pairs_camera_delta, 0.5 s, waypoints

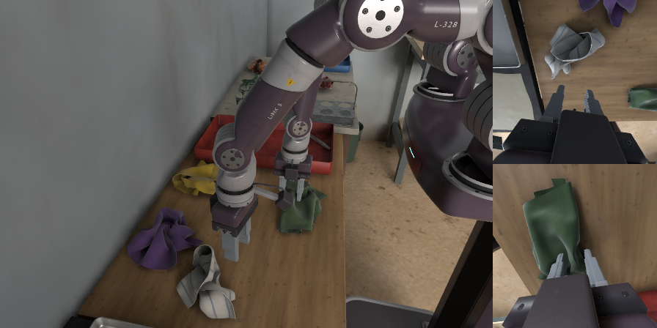R 125 84 972, 1 84 54, -97 -12 19, 37. L -18 160 679, 1 84 55, 42 -50 76, 40. Base. Camera 1419, -2 -84 -55

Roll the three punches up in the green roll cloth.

R: position x=+7 y=-54 z=-9 rotation rx=+0.2 ry=+7.6 rz=+5.2 grip=+3 | L: position x=+1 y=+0 z=-1 rotation rx=+0.0 ry=-0.1 rz=+0.1 | base forward=+0 left=+0 turn_left=+0.0
